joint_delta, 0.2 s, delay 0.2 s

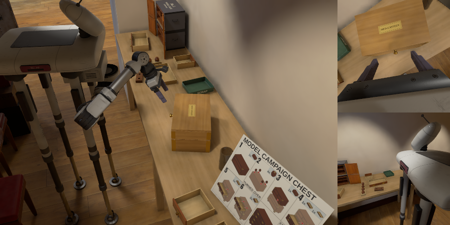R joints 102 97 -45 132 -72 97 44, 544 -173 246, 47 -6 -88, -13 -99 0, 90. Torso joints 536. Base. Camera 528 -1423 1115, 2 79 -62, 100 -5 -3

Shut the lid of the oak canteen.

done
